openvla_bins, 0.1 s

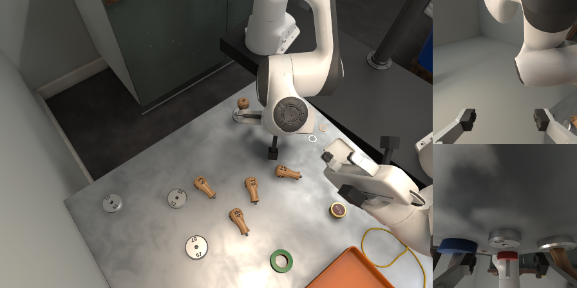R 163 -68 897, 5 -3 100, -100 -8 5, 76. L 240 28 599, -76 -63 -15, -20 1 98, 76. Camera 796, 0 -48 -88

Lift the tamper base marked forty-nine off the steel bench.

128 129 132 128 128 128 241 128 128 128 157 151 133 244
